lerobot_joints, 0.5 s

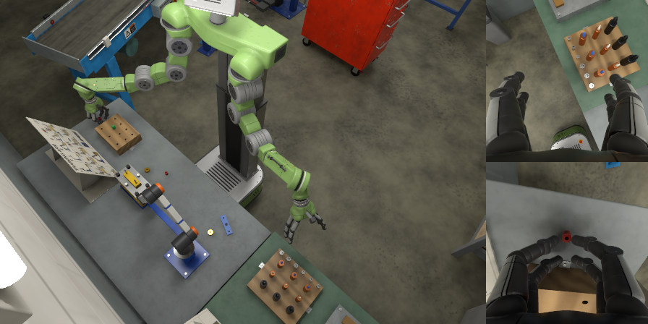R joints 41 12 45 33 144 110 -87, 462 -524 30, 0 0 -100, -98 -18 0, 17, tips 19 -19 145, 18 14 144, -18 14 144, -18 -15 144. L joints 70 -7 76 52 37 -112 121, 269 719 261, 17 47 -87, 91 -42 -5, 126, tips 18 74 147, 18 -74 147, -18 -74 147, -18 74 147. Torso joints 753. Base. Camera 775 797 1505, -39 -33 -86, -69 72 4
{"right_j1.pos": 40.7, "right_j2.pos": 12.3, "right_j3.pos": 45.3, "right_j4.pos": 32.7, "right_j5.pos": 144.3, "right_j6.pos": 110.3, "right_j7.pos": -86.8, "right_grip.pos": 13, "right_thumb_x.pos": 18.7, "right_thumb_y.pos": -18.6, "right_thumb_z.pos": 144.7, "right_index_x.pos": 18.4, "right_index_y.pos": 14.5, "right_index_z.pos": 144.3, "right_middle_x.pos": -18.4, "right_middle_y.pos": 14.3, "right_middle_z.pos": 144.3, "right_ring_x.pos": -18.4, "right_ring_y.pos": -15.2, "right_ring_z.pos": 144.0, "left_j1.pos": 70.2, "left_j2.pos": -6.8, "left_j3.pos": 76.4, "left_j4.pos": 52.5, "left_j5.pos": 36.7, "left_j6.pos": -112.4, "left_j7.pos": 121.2, "left_grip.pos": 100, "left_thumb_x.pos": 18.4, "left_thumb_y.pos": 74.0, "left_thumb_z.pos": 146.6, "left_index_x.pos": 18.4, "left_index_y.pos": -74.0, "left_index_z.pos": 146.6, "left_middle_x.pos": -18.4, "left_middle_y.pos": -74.0, "left_middle_z.pos": 146.6, "left_ring_x.pos": -18.4, "left_ring_y.pos": 74.0, "left_ring_z.pos": 146.6, "t1.pos": 753.5, "forward.pos": 0.0, "left.pos": 0.0, "turn_left.pos": 0.0}

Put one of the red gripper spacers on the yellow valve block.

{"right_j1.pos": 40.7, "right_j2.pos": 12.9, "right_j3.pos": 43.1, "right_j4.pos": 32.7, "right_j5.pos": 145.6, "right_j6.pos": 107.8, "right_j7.pos": -85.5, "right_grip.pos": 22, "right_thumb_x.pos": 18.7, "right_thumb_y.pos": -21.5, "right_thumb_z.pos": 146.7, "right_index_x.pos": 18.4, "right_index_y.pos": 22.5, "right_index_z.pos": 147.2, "right_middle_x.pos": -18.4, "right_middle_y.pos": 22.3, "right_middle_z.pos": 147.3, "right_ring_x.pos": -18.4, "right_ring_y.pos": -22.2, "right_ring_z.pos": 147.0, "left_j1.pos": 70.2, "left_j2.pos": -6.8, "left_j3.pos": 76.4, "left_j4.pos": 52.5, "left_j5.pos": 36.7, "left_j6.pos": -112.4, "left_j7.pos": 121.2, "left_grip.pos": 100, "left_thumb_x.pos": 18.4, "left_thumb_y.pos": 74.0, "left_thumb_z.pos": 146.6, "left_index_x.pos": 18.4, "left_index_y.pos": -74.1, "left_index_z.pos": 146.5, "left_middle_x.pos": -18.4, "left_middle_y.pos": -74.1, "left_middle_z.pos": 146.5, "left_ring_x.pos": -18.4, "left_ring_y.pos": 74.1, "left_ring_z.pos": 146.5, "t1.pos": 753.5, "forward.pos": 0.1, "left.pos": 0.1, "turn_left.pos": 0.0}
